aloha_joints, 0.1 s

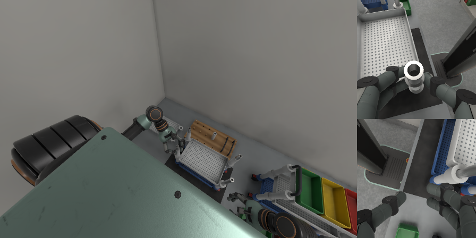R joints -34 14 135 36 -95 -7, 231 -169 216, -1 42 -91, 94 32 14, 30, tips 0 -24 145, 12 23 146, -12 23 147. L joints -15 26 124 67 -100 8, 295 167 269, -14 -63 -77, -96 26 -4, 14, tips 0 15 144, 12 -14 146, -12 -18 146. Torso joints 879. Base. Head 33 55. Camera 111 40 878, 48 31 -82, 55 -84 0
[-0.265, 0.460, 2.164, 1.170, -1.752, 0.147, 0.11, 0.000, 0.015, 0.144, 0.012, -0.014, 0.146, -0.012, -0.018, 0.146, -0.597, 0.250, 2.362, 0.636, -1.662, -0.117, 0.23, 0.000, -0.024, 0.145, 0.012, 0.023, 0.146, -0.012, 0.023, 0.147, 0.879, 0.000, 0.000, 0.000, 0.577, 0.960]

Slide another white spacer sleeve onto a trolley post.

[-0.269, 0.449, 2.155, 1.153, -1.752, 0.133, 0.00, 0.000, -0.002, 0.136, 0.012, -0.004, 0.142, -0.012, -0.001, 0.139, -0.597, 0.250, 2.361, 0.636, -1.662, -0.117, 0.24, 0.000, -0.024, 0.145, 0.012, 0.024, 0.146, -0.012, 0.023, 0.146, 0.879, 0.000, 0.000, 0.000, 0.576, 0.960]
